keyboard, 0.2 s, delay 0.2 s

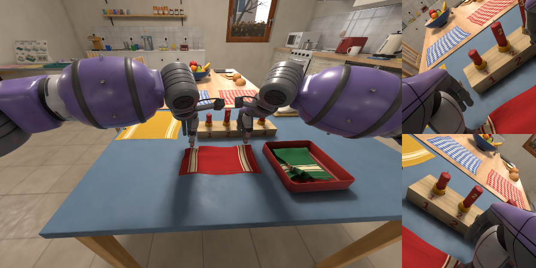R 147 277 393, 1 100 -1, -3 1 100, 40, tips 15 19 124, 21 75 125, 4 74 125, -13 75 121. L -29 277 376, 0 100 -2, 3 -2 -100, 40, tips 15 -19 125, 21 -75 125, 4 -74 126, -13 -75 122. Base. Camera 335, 0 57 82, 100 0 0

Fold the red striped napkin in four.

R> a5 r8 s12 e3 L> a16 r11 s16
